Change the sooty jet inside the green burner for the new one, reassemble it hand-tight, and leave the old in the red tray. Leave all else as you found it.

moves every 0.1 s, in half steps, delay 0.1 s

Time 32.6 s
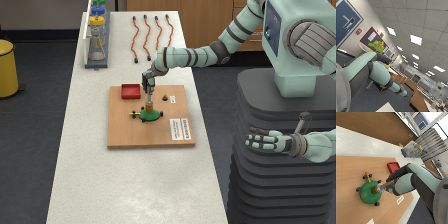C530 R488752724500600501437500578006t513530604i520549605m505548605e555722760 L558695560405489530526530592081t513510603i518411604m503411605e668706604

R501496504498404499500
R501498504500394498500
R501498504500390498500t499512495m500496498
R500496502498390499500e497420589
R502498501498390499500
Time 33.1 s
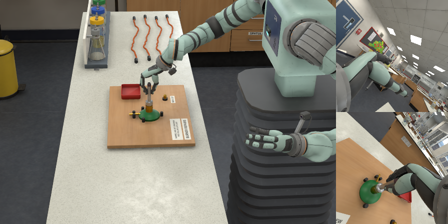C530 R488752725501600501400501494005t514530604i520549606m505548604e552703789 L558695561405489530526530592081t513510603i518411604m503411605e668706604

R502498501498392499500
R500498502498396499500
R499498504498398500500
R499498504500398500500
R499496502500396500500
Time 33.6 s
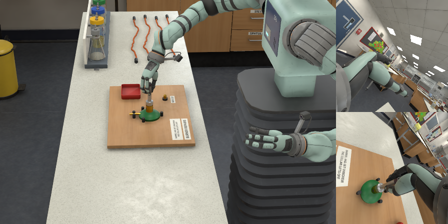C530 R488752725500600502451502413005t513531604i520550606m505548604e546687794 L558695561405489530525530592081t513510603i518411604m503411605e668706604

R500496500498394499500
R500496500498392499500t499511496i499491497
R500496500498392499500
R500496498500392500500
R500496498502392501500
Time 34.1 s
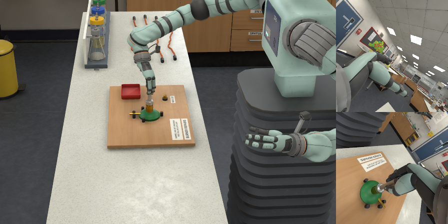C530 R487752725500600499549499413005t513531604i521549605m505548605e533689775 L558695561405489530525530592081t513510603i518411604m503411605e668706604

R502496500502392501500
R502496500502392500500
R502496500502392500500
R502496501502392501500
R500496502503404503500
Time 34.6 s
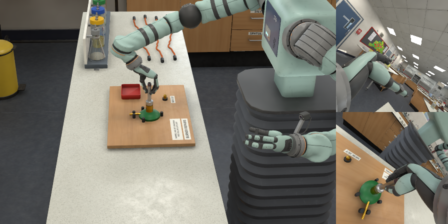C530 R487752724500600498600499499005t513530604i521548605m505548604e525687751 L557695561405489530525530592081t513510603i518411604m503411605e668706604

R500496502502422501500m500496499
R502496501502450501500t500505499i499496499m500498500
R502496501500480502500t500499500i500500499m500500499
Ri500501500m500501500
Rt500499500i500502500m500502500
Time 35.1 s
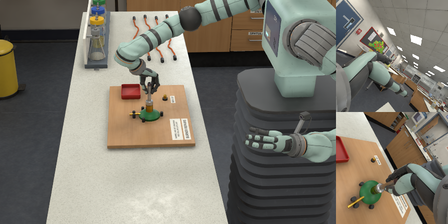C530 R487752724500600499588500547008t513529604i521549605m505548605e525687749 L558695561405489530525530592081t513510603i518411604m503411605e668706604

Rt500498500i500502500m500503500
Rt500498500i500503500m500503500
Ri500502500m500503500
Ri500503500
Rt500499500i499502500
Rt500499500m501501500
hold
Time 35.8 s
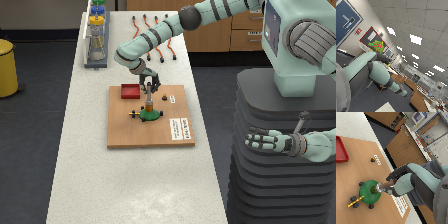C530 R487751724500600499588501547015t513526604i520554605m505553605e525687749 L558695561405489530526530592081t513510603i518411604m503411605e668706604

Rt500499500
Rm500501500
hold
Rt500498500m500501500
R500498502500516500500t500496500i500503500m500503500
R500498502500544500500
R500496502500572500500
R501496504500594500500
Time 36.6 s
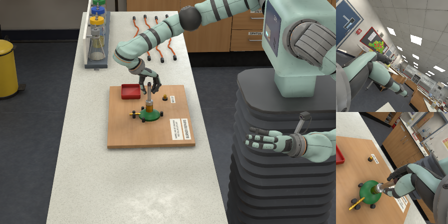C530 R487752724500600499595500532021t512522604i520556605m505556605e525687749 L558695561405489530525530592081t513510603i518411604m503411605e668706604

R501498504500604500500
R501498504500606500500e518504580
R503498503498606500500
R503498505498608500500
R503496503498608500500
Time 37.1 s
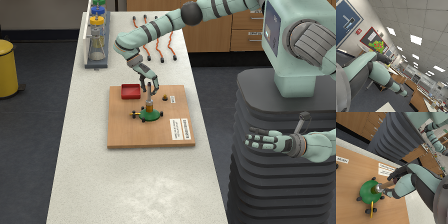C530 R487752724500600501580501440023t512522604i520557605m505557605e529688766 L558695561405489530526530592081t513510603i518411604m503411605e668706604

R503496503498608500500
R502498501499608502500e555496587
R502498501499608502500
R504498501499604502500
R504498499498600500500
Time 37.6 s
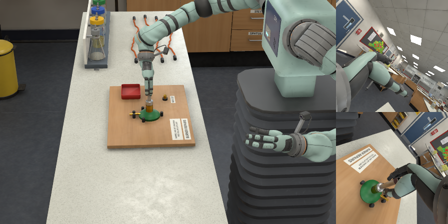C530 R487752725500600502478502402023t512521604i520557605m505557605e544687793 L558695561405489530526530592081t513510603i518411604m503411605e668706604

R505498497498598500500e534518522
R505498497498602500500
R500496498499606502500
R498496499500608502500
R498496500500610502500
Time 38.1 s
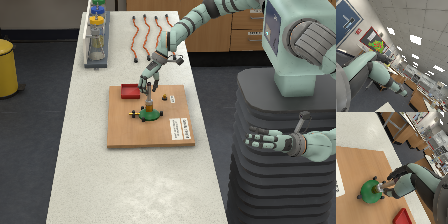C530 R488752725501600500407501463023t512521604i520557605m505557605e551698792 L558695561405489530525530592081t513510603i518411604m503411605e668706604

R498496500502610501500
R500498500502610501500
R500498500504608501500
R500498500504600499500t500504500i500495500m500496500
R501498498502582500500
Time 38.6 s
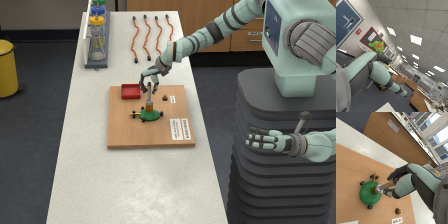C530 R487751725500600499421501562023t512522604i520557605m505557605e552718766 L558695561405489530525530592081t513510603i518411604m503411605e668706604

R502500500504556499500t500504500i500495500m500496500
R504502501504526499500t500503500i500494500m500496500e512520448
Rt500503500i500495500m500496500
Rt500503500i500494499m500495500
Rt500503500i500499499m500495500
